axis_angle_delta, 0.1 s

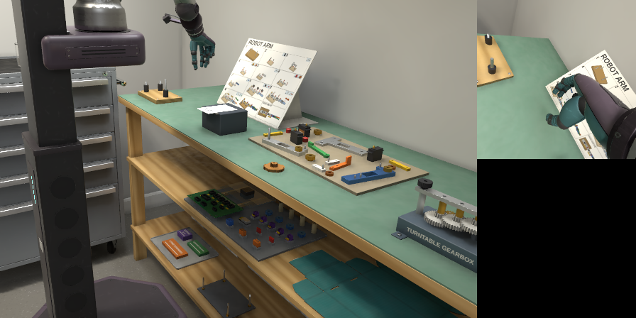R 514 295 1028, 1 0 -100, 85 53 1, 47, tips 15 16 124, 23 78 125, 7 78 125, -10 41 66, -21 39 59. Base. Camera -315 -1199 1301, 53 77 -36, 83 -55 4

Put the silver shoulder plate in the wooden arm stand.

position: 2.0 -7.2 0.0; rotation: -0.14 0.13 -0.98 3.1; gripper: 4.7; thumb: 0.0 0.0 0.0; index: 0.0 0.1 0.0; middle: 0.0 0.0 0.0; ring: 0.0 0.0 -0.1; little: 0.0 0.0 0.0
base: 0.0 0.0 0.0
